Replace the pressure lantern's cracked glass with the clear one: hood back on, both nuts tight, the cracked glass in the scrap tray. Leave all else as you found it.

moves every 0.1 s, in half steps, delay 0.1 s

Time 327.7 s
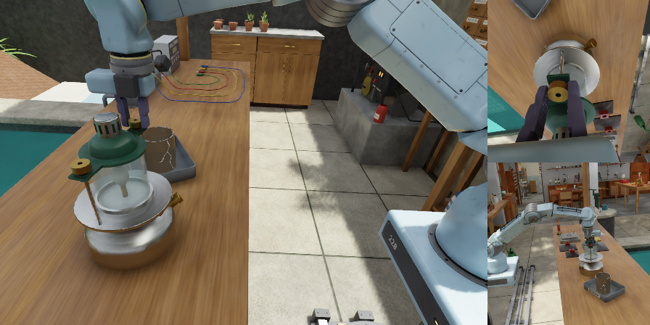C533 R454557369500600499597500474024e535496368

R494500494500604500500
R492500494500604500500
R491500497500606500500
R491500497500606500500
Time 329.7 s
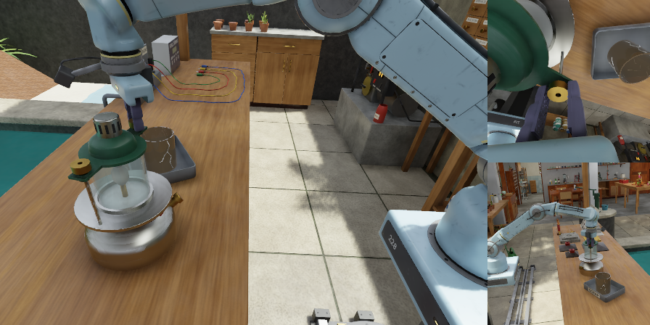C533 R450557372500600500461500592024e528497350

R507500502501576502500
R504500501500552500500
R502500499500524500500
hold
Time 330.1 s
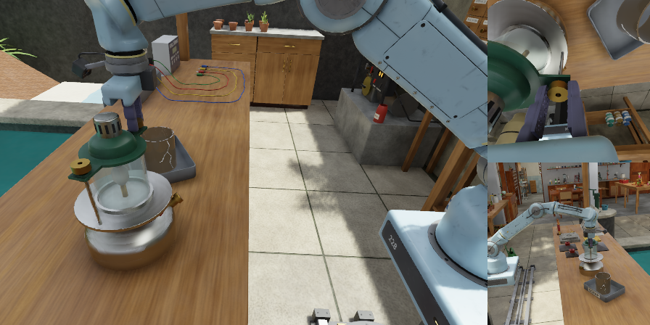C533 R451558373500600500499500600024e528496348

hold
R499500498500500500510
R499500498500500500508
hold
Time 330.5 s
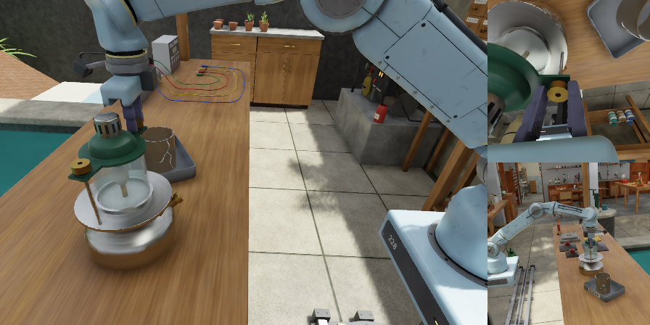C533 R451558373500600500500500600033e528496348

hold
R499500498500494500500
R497500503500474500500
R491500505500448500500
R489502504500422500500
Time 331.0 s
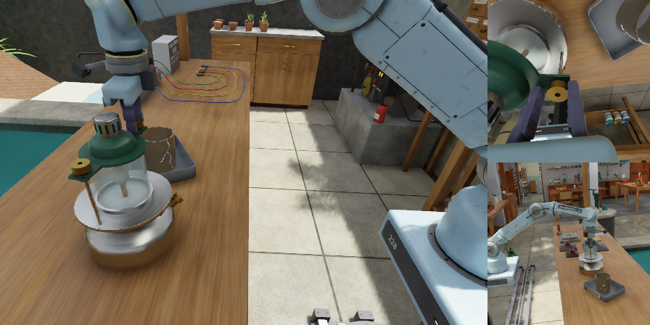C533 R451557373500600501486500599033e527497349

R489502497500404500500
R489500493500394500500
R490500488500394500500
R492500488500394500500e499508517
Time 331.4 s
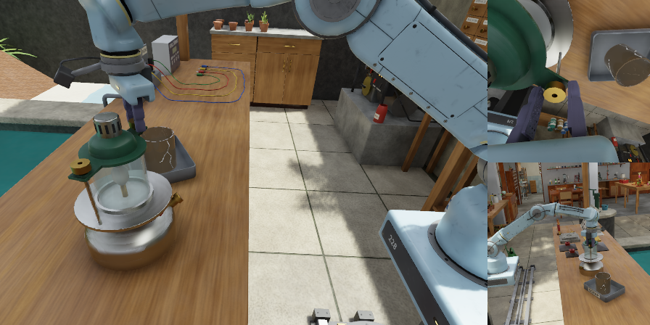C533 R448558372500600500424500565033e527499352

R494500487502392499500e501506516
R498500486502392499500
R501500483501388497500
R505500484499390498500
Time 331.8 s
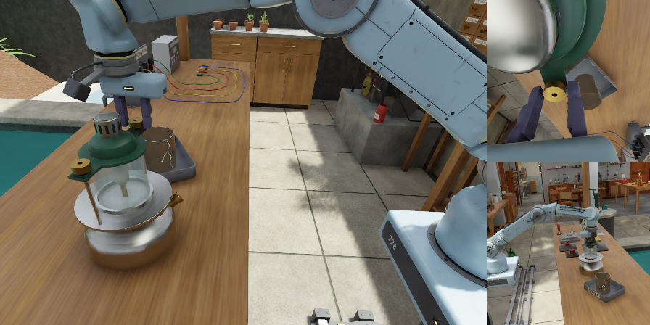C533 R447557369499600500401499490033e527499355

R508500487500388500500
R509500489500388500500
R512498490502388499500
R513500494500390500500
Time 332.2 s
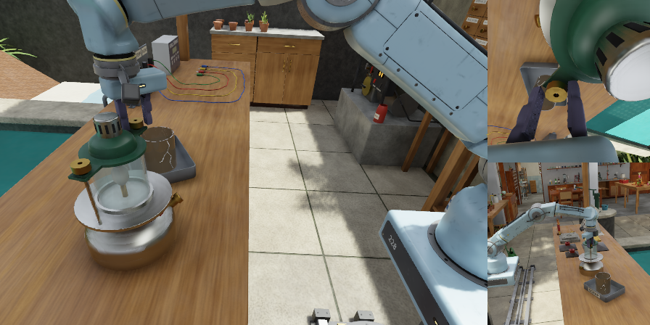C533 R449557366500600500442500419033e529497357

R515500495500390500500e516488524
R515500500500392500500
R515500501500394500500
R514500504500394500500
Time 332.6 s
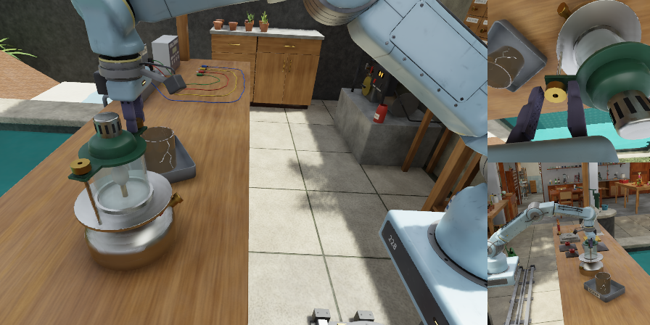C533 R451557366500600500510500400033e532495361

R513500506500396500500
R511500509500398500500
R510500512500398500500
R506500513500396500500
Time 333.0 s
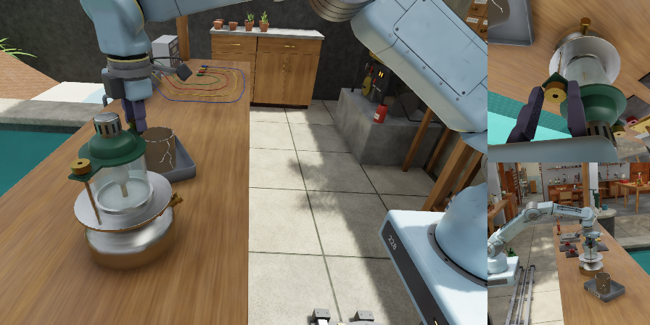C533 R455557367500600500583500444033e535494367

R502500514500400500500e504510526
R500500513500404500500
R495500512500414500500
R494500506500432500500
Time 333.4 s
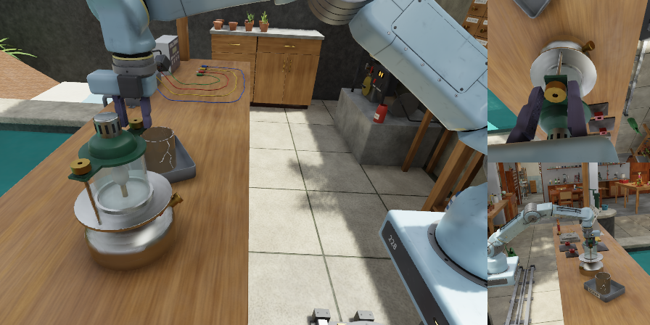C533 R455557370501600500599499515033e535496371

R495500504500460500500
hold
R500500500500498500500
hold
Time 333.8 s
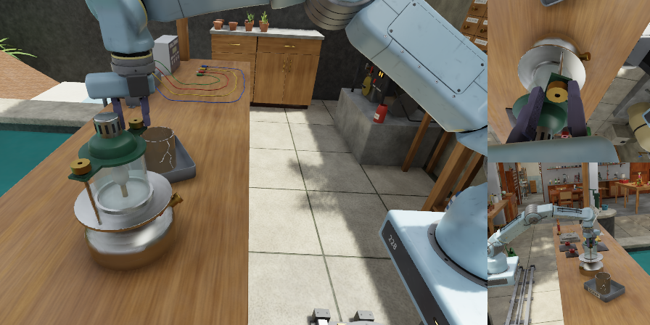C533 R454557371501600500592499539033e535497371

R500500500500500500484
hold
hold
hold
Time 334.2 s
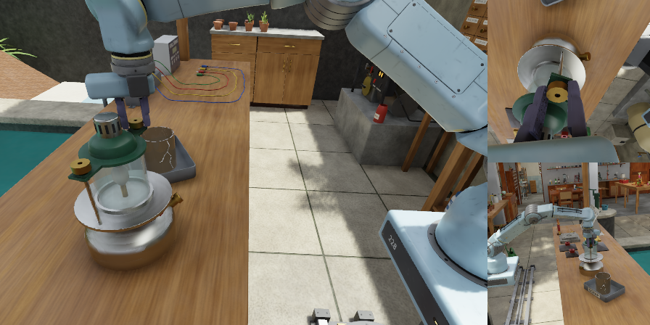C533 R454557371501600500592499539024e535497371

hold
hold
R502500499500502500500
R501500497500520500490
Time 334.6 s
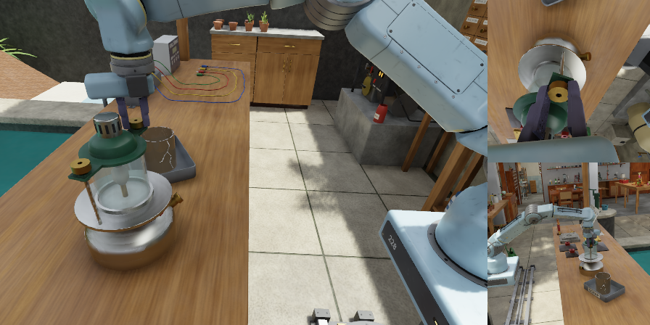C533 R454557371500600500592500539023e535497371

R501500496500546500500
R500500494500570500500
R499500492500588500500
R499500490500598500500
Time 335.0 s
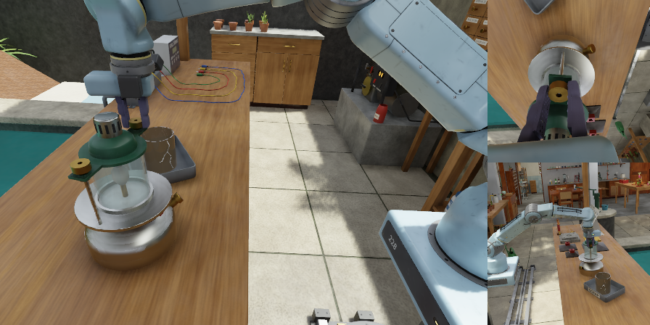C533 R454557369501600500600499491023e534496368

R497500490500602500500e498496488
R495500491500602500500
R493500492500602500500
R492500494500602500500
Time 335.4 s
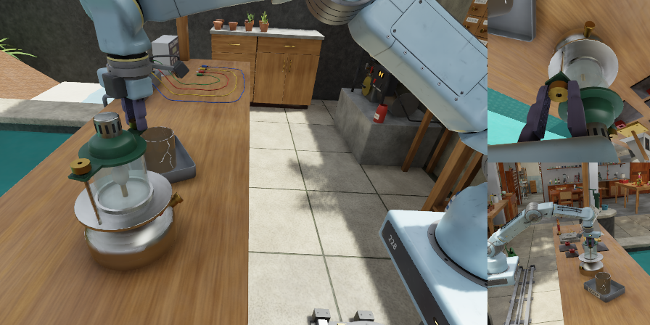C533 R453557367500600500566499425023e533495365

R490500495501604502500
R489500497501604502500
R489500499500606500500
R488500502500606500500
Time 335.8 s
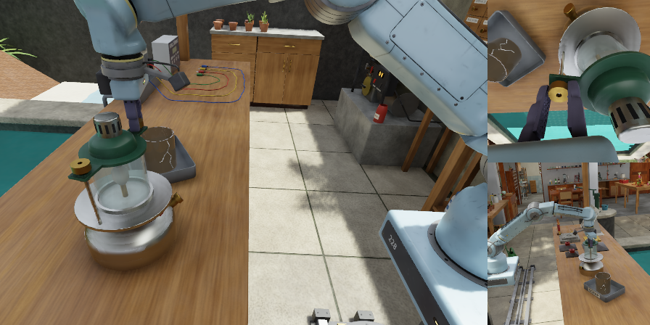C533 R451558367500600500493500400023e531496360

R489500504500608500500e490510488
R489500506500608500500
R492500507500608500500
R492500509501608502500
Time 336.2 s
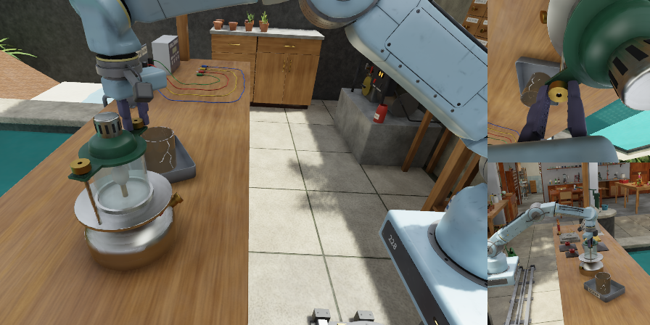C533 R449558368500600500422500437023e529497357

R495500510501604502500
R497500511501604502500
R499500511499608503500
R501500510499608503500
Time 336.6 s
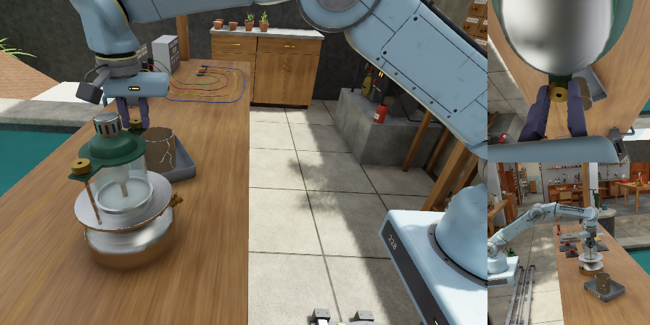C533 R448558370500600500401500512023e528498354

R503500510501606502500
R505500509501596502500
R504500507501580502500e503494495
R503500503501562502500
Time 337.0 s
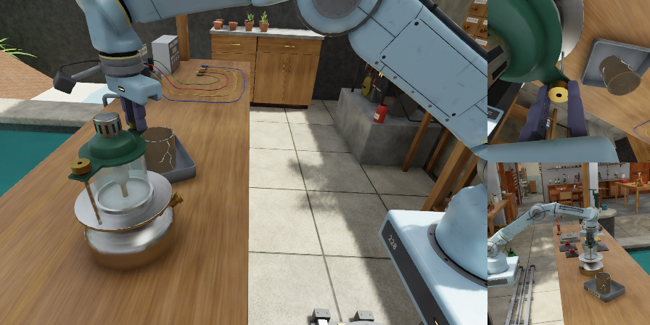C533 R449558372500600500432500573023e527498352

R503500503501552502500
R503500501500542500500
R503500501500534500500
R503500501500524500500
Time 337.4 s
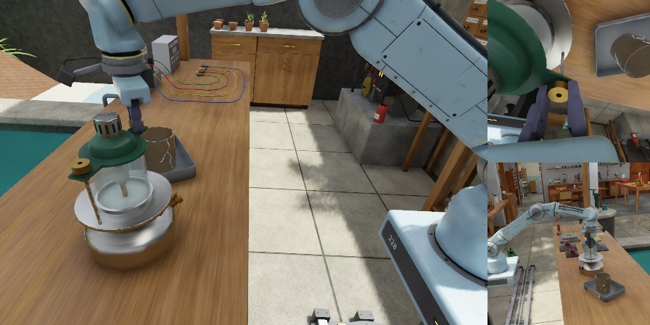C533 R450558372500600500454500589023e528497351

R500500500500514500500
hold
hold
R500500500501504502512
hold
